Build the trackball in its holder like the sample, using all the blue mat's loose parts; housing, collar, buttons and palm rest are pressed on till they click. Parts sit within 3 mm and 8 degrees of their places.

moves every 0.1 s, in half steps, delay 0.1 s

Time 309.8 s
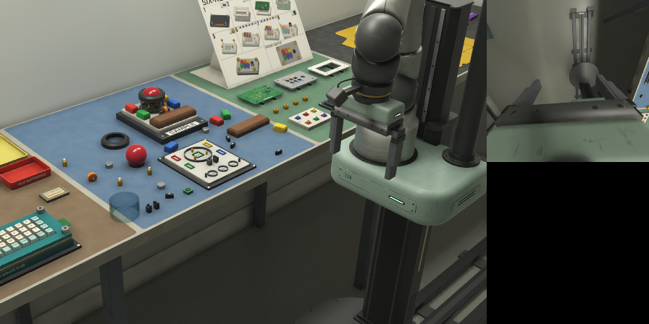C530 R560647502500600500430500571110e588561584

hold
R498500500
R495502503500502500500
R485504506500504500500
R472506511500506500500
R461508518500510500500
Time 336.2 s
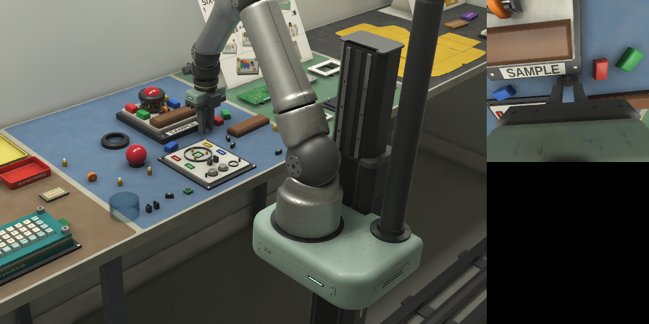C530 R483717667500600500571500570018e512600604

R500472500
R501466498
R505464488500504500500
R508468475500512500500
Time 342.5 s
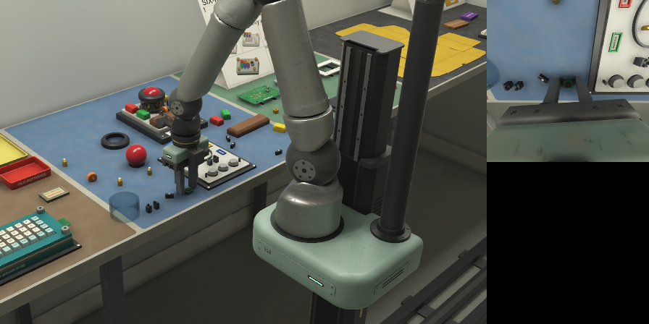C530 R476718588500600500565500576031e520583567

hold
hold
R500500500500500500481
hold
hold
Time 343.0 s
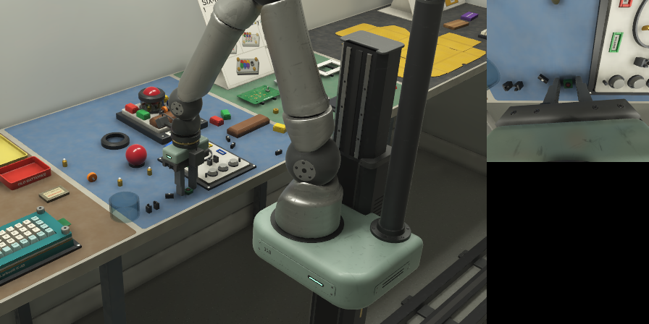C530 R476718588500600500565500576017e520583567

hold
R500498500
R500492500
R501484504
R502474516
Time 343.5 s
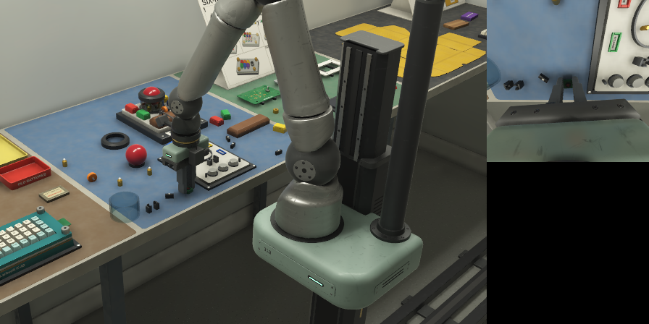C530 R476717588500600500565500576017e521583566

R502468534500502500500
R506470560500504500500
R508476584500506500500
R509486599500506500500
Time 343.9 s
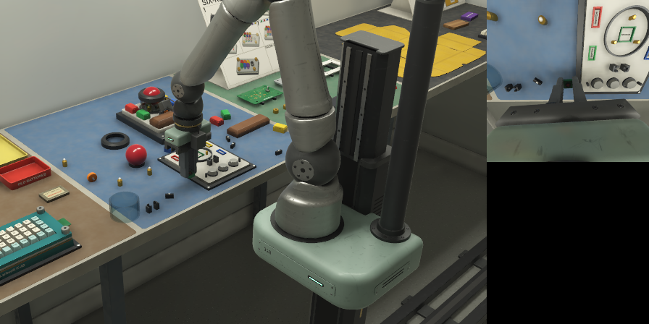C530 R477710598500600499566501575017e525582566

R509496605502506500500
R510500600502506500500
R509500590500506500500
R506504568
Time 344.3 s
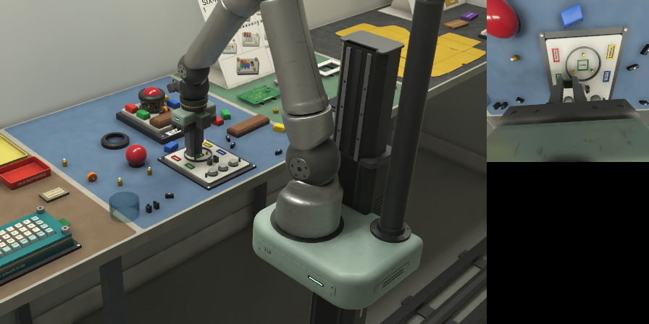C530 R479709621500600500570500572017e521584574

R504510544502502500500
R501512520
R499510506
R500506500
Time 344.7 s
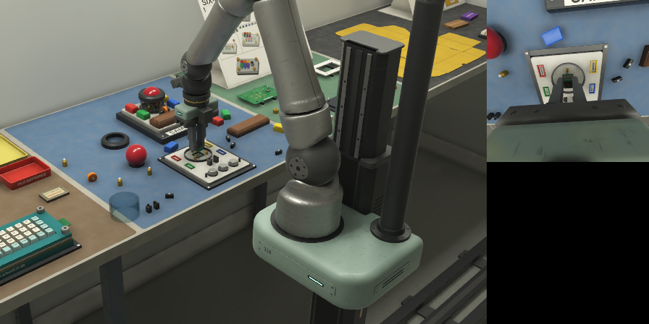C530 R479711629500600500571500571017e518587580

hold
R500500500
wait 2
R500504500
R500510500
R500510500
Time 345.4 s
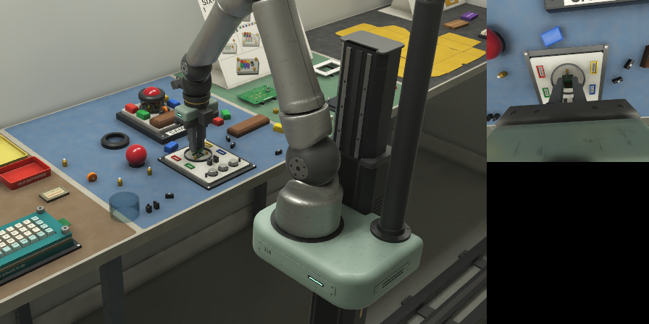C530 R480712629500600500571500571017e517587580

R500508500
R500508500
R500508500
hold
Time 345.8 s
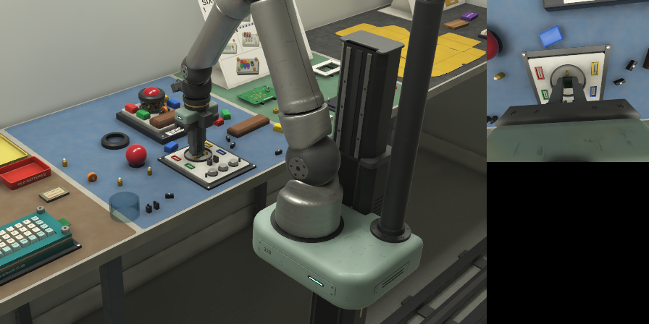C530 R479714629500600500571500571017e516588581

R500502500
hold
hold
hold
R500500500500500500510
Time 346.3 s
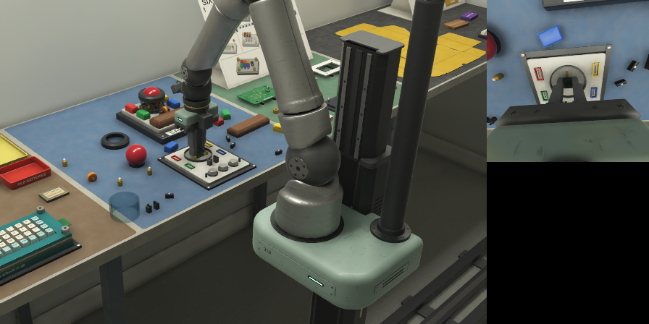C530 R480715629500600500571500571017e516588582

R500500500500500500508
hold
hold
R500496500
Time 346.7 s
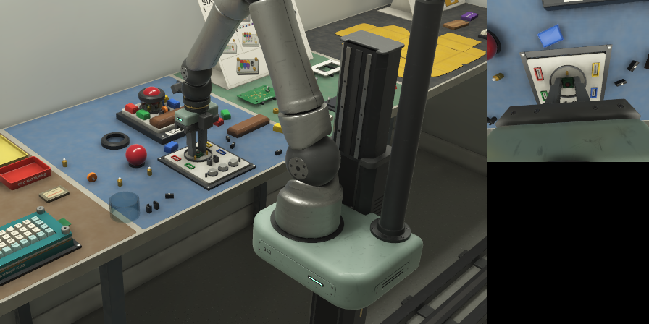C530 R480715629500600500571500571025e516588582

R500488500
R496478499
R489468498
R476462495
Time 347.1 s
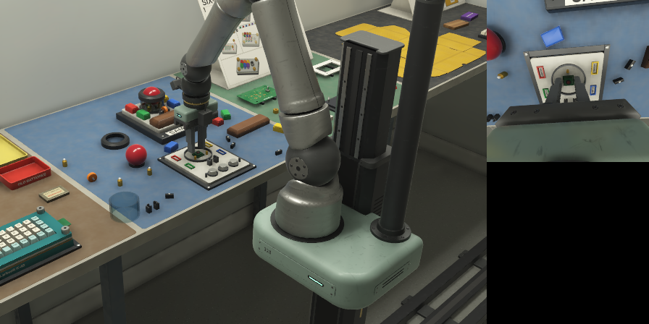C530 R479711629500600500571500571025e517587580

R457460492
R434464489
R417474487
R404486484
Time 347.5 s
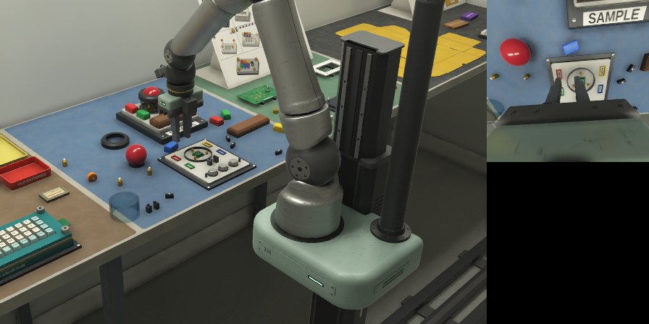C530 R467703627500600500571500571025e517586577

R395494482
R392498481e446528513
R391500481
R391502483
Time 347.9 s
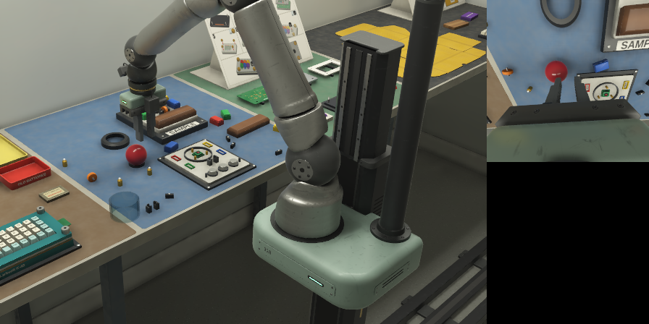C530 R444701623500600500571500571025e506591578

R392502481
R392502481
R392502481
R397510482
